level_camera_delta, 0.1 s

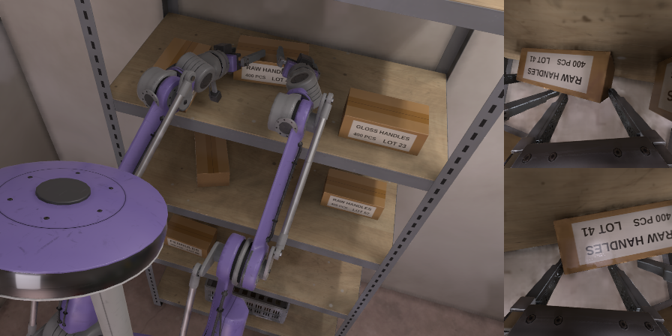R 167 684 971, 2 29 96, -95 -28 11, 80. L 35 684 976, 51 31 80, -86 28 43, 80. Camera 1186, 5 77 64, 100 -7 0

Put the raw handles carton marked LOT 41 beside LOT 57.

R493488495500498501500 L505488493500502499500
